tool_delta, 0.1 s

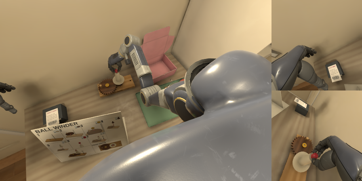R -134 593 473, -1 100 0, -100 -1 -7, 10, tips 15 34 124, 23 60 125, 4 56 124, -10 42 56, -22 42 51. L -501 404 177, 0 100 0, 55 0 -84, 96, tips 15 12 123, 21 -106 124, 4 -106 125, -13 -107 122, -28 -104 102. Base. Head -33 62. Camera 796, 0 88 47, 100 0 0

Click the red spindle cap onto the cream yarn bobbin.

R500501514501501500490t506539480i498480492m501484492r500501499l500500500 L500499501500500500500 B500500500
